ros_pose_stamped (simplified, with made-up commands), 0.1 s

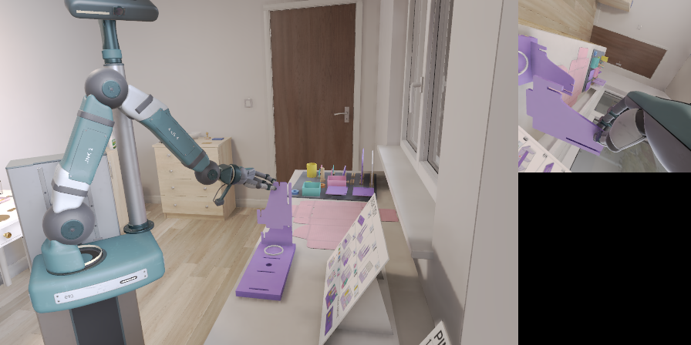R 20 599 294, 49 78 -39, -83 56 7, 0, tips 16 39 124, 22 52 125, 5 53 125. Base. Camera 1007 53 669, -86 43 -28, 46 88 -5
pose: {position: {x: 0.0199, y: 0.5989, z: 0.2945}, orientation: {x: -0.376, y: 0.745, z: 0.285, w: 0.471}}
gripper: {position: 0.0000}
thumb: {thumb_x: 0.0156, thumb_y: 0.0385, thumb_z: 0.1238}
index: {index_x: 0.0219, index_y: 0.0519, index_z: 0.1251}
middle: {middle_x: 0.0050, middle_y: 0.0533, middle_z: 0.1248}
base: {forward: 0.0000, left: 0.0000, turn_left: 0.000}

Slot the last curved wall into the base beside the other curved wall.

pose: {position: {x: 0.0080, y: 0.5948, z: 0.2470}, orientation: {x: -0.375, y: 0.743, z: 0.299, w: 0.466}}
thumb: {thumb_x: 0.0183, thumb_y: 0.0553, thumb_z: 0.1176}
index: {index_x: 0.0204, index_y: 0.0419, index_z: 0.1209}
middle: {middle_x: 0.0050, middle_y: 0.0474, middle_z: 0.1216}
